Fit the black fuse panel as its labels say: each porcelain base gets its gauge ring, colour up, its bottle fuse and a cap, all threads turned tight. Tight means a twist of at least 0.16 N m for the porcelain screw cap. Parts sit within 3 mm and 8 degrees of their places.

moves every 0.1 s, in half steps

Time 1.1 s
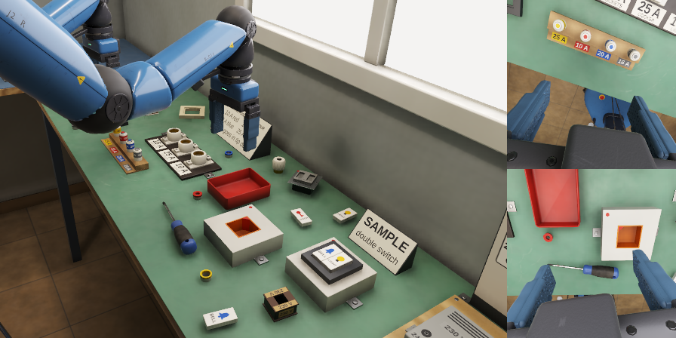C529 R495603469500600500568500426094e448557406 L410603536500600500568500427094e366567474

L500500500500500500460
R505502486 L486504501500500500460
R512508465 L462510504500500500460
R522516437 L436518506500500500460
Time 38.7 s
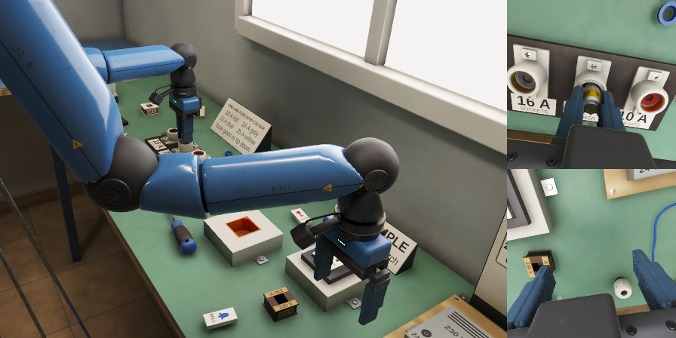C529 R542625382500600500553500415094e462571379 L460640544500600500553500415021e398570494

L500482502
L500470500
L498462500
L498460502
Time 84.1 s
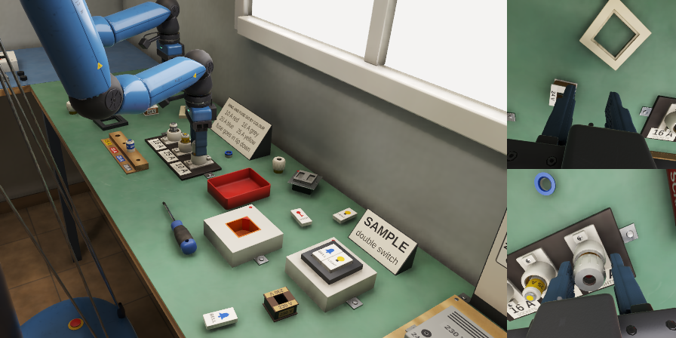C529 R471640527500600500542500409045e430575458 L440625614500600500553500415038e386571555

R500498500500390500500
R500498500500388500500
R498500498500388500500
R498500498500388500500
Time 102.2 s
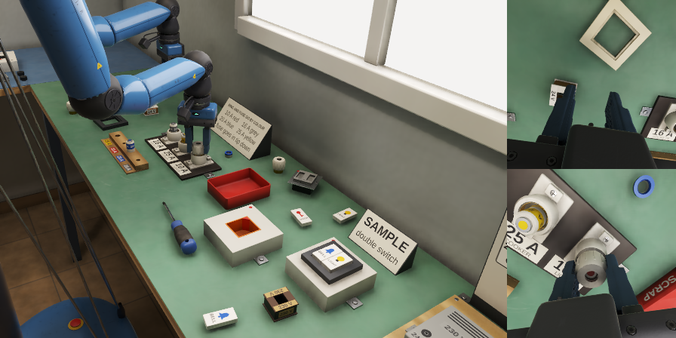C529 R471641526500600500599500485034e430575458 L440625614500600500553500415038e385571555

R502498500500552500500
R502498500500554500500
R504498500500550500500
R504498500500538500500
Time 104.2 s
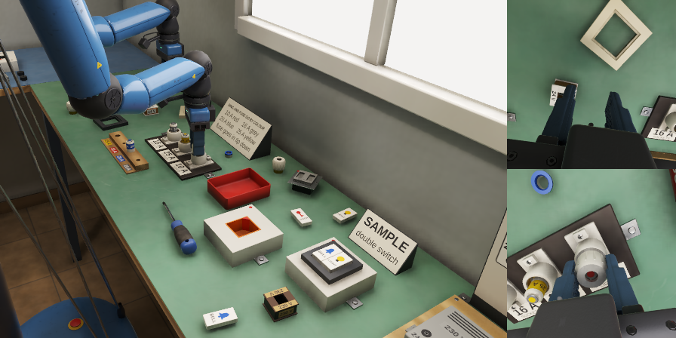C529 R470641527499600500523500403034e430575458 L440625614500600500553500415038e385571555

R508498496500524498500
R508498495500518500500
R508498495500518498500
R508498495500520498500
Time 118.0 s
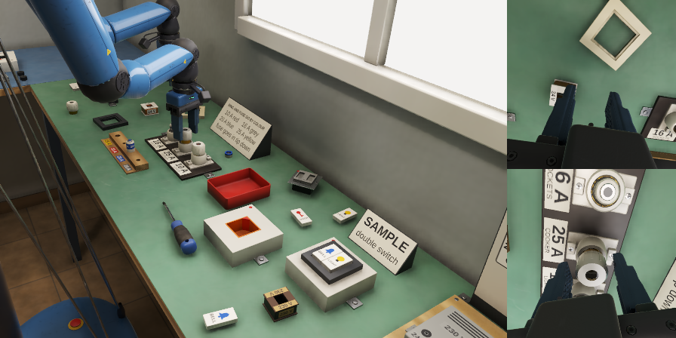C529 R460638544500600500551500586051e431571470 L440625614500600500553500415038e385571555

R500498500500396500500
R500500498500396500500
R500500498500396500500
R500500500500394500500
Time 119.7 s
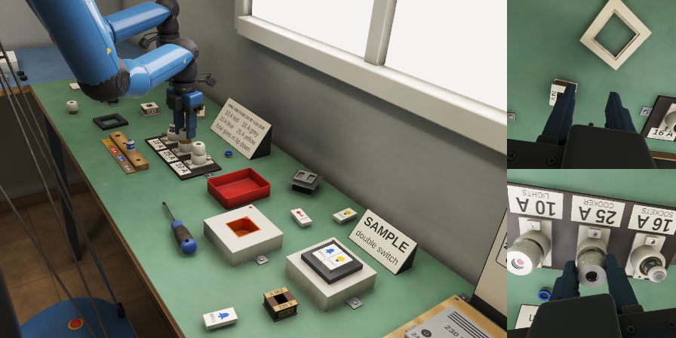C529 R460638544500600499424500565034e431571470 L440625614500600500553500415038e385571555

R502502498500568500500
R502502498500590500500
R502502498500604500500
R502502498500610500500
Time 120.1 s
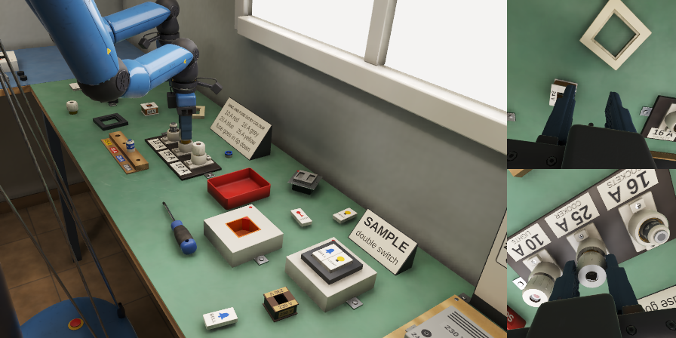C529 R460638544499600500485500599034e431571470 L440625614500600500553500415038e385571555

R502502498500612500500
R502502498500612500500
R502502498500610500500
R502502498500610500500
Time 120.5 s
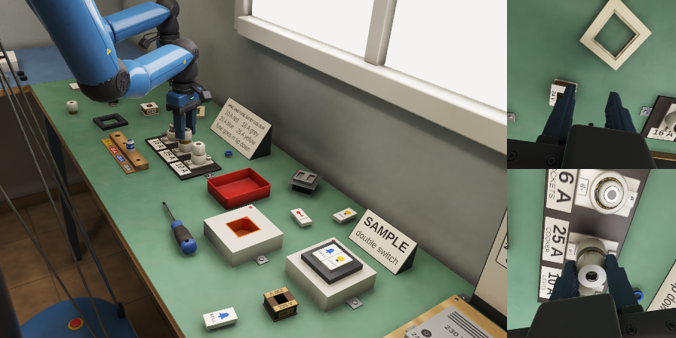C529 R460638544499600500564500577034e431571470 L440625614500600500553500415038e386571555

R502502498500612500500
R502502498500612500500
R502502498500610500500
R502502498500610500500
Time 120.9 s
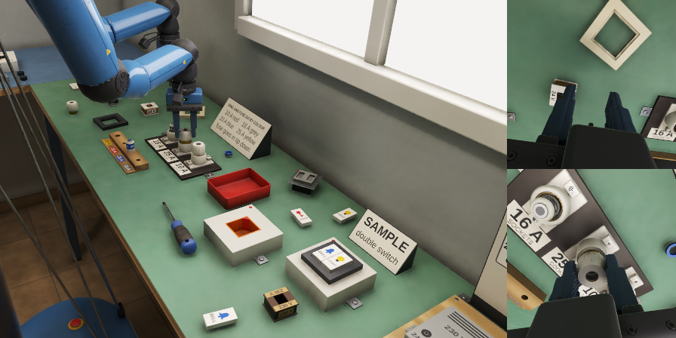C529 R460638544500600501600500503034e431571470 L440625614500600500553500415038e386571555

R502502498500610500500
R502502498500612500500
R502502498500612500500
R502502498500612500500
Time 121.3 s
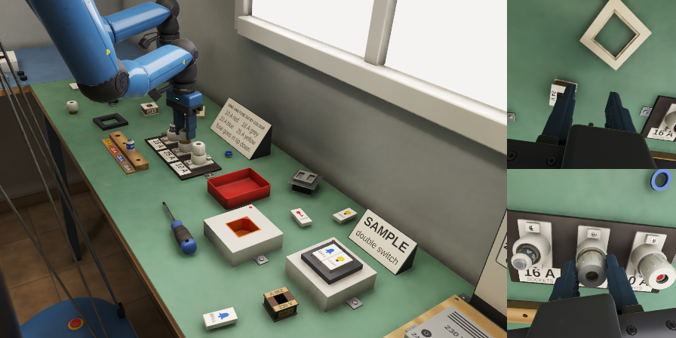C529 R460638544500600500568500427034e431571470 L440625614500600500553500415038e386571555

R502502498500610500500
R502502498500610500500
R502502498500612500500
R502502498500612500500
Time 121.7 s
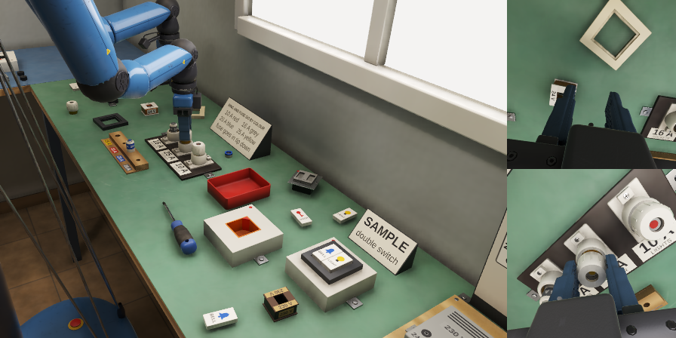C529 R460638544501600500491500400034e431571470 L440625614500600500553500415038e385571555

R502502498500610500500
R502502498500610500500
R502502498500612500500
R502502498500612500500
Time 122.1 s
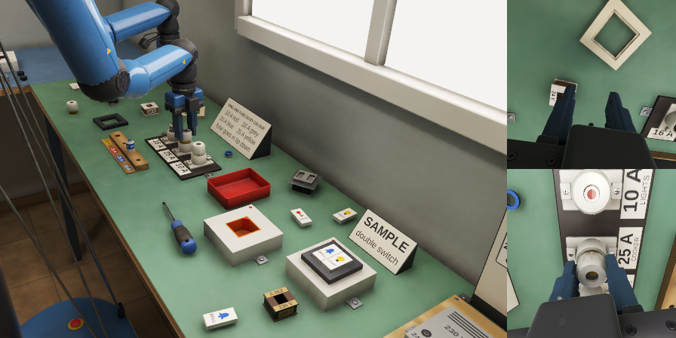C529 R460638544500600499420500440034e431571470 L440625614500600500553500415038e385571555

R502502498500612500500
R502502498500610500500
R502502498500602500511
R502502498500564500500
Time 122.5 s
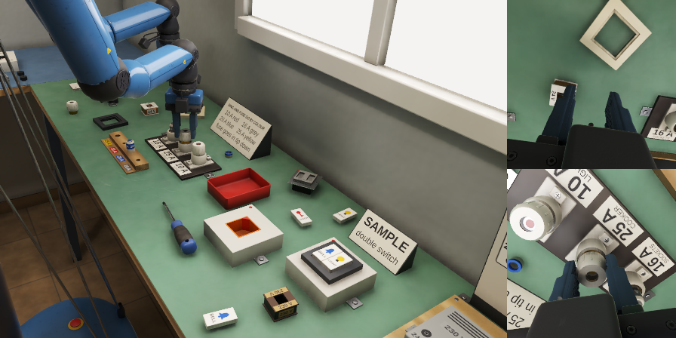C529 R460639544500600499401500512034e431571471 L440625614500600500553500415038e385571555

R502502498500524500500
hold
hold
hold
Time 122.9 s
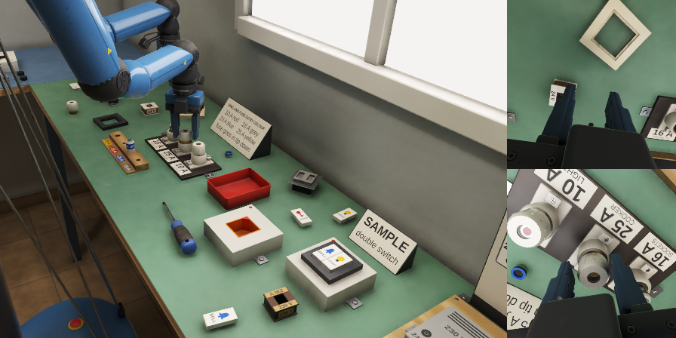C529 R461639544500600499402500517045e431571470 L440625614500600500553500415038e386571555

R500498500502494500500
R500498500500468500500
R498498500500436500500
R498500500500410500500
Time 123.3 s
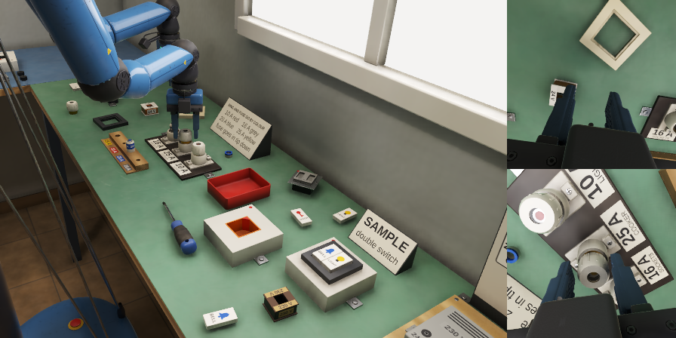C529 R460639544500600500402500482045e431571470 L440625614500600500553500415038e386571555

R500500500500396500500
R500500500500392500500
R500500500500390500500
R500500500500390500500
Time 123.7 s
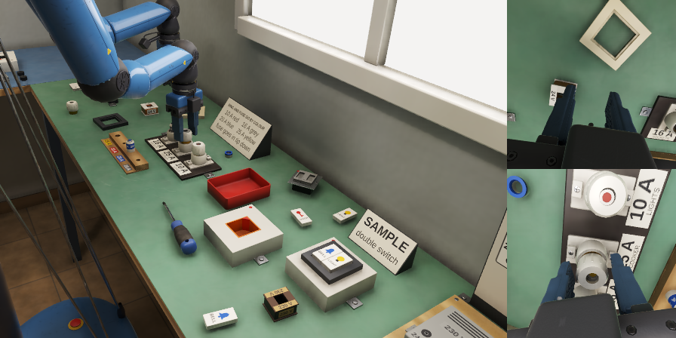C529 R460639544500600500447500415045e431571470 L440625614500600500553500415038e386571555

R500498500500390500500
R500498500500388500500
R500500500500388500500
R500500500500390500500
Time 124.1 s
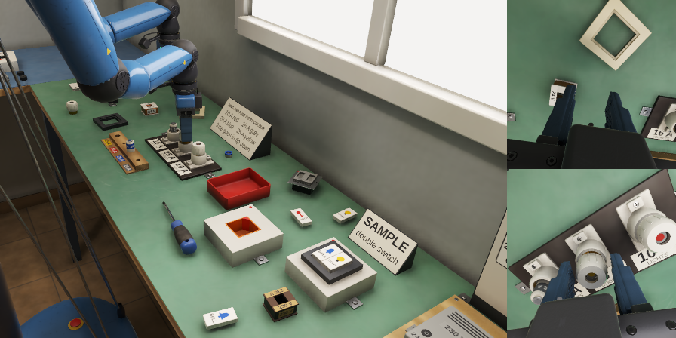C529 R460639544501600500530500404045e431571470 L440625614500600500553500415038e386571555

R500500498500390500500
R500500498500390500500
R500500500500390500500
R500498500500390500500
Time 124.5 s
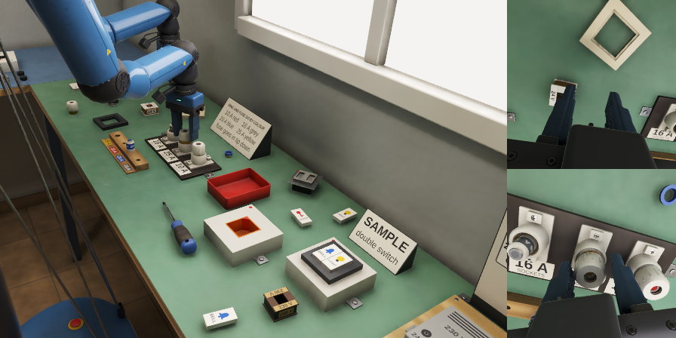C529 R461639544500600500591500459045e431571470 L440625614500600500553500415038e386571555

R500498500500390500500
R498500500500390500500
R498500500500390500500
R500500500500388500500
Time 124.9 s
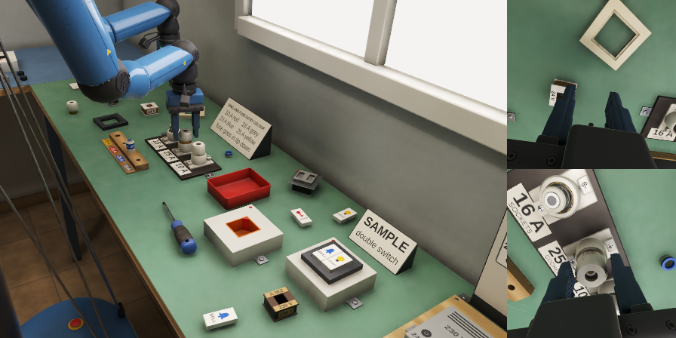C529 R460639544500600500591500542045e431571470 L440625614500600500553500415038e386571555

R500500500500390500500
R500498500500390500500
R500498500500390500500
R500500500500390498500
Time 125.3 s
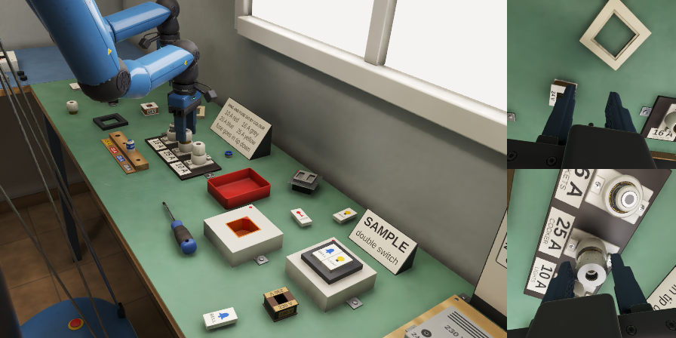C529 R461639544499600500528500596045e431571470 L440625614500600500553500415038e386571555

R500500498500390498500
R498500498500388500500
R500500500500390500500
R500500500500390500500
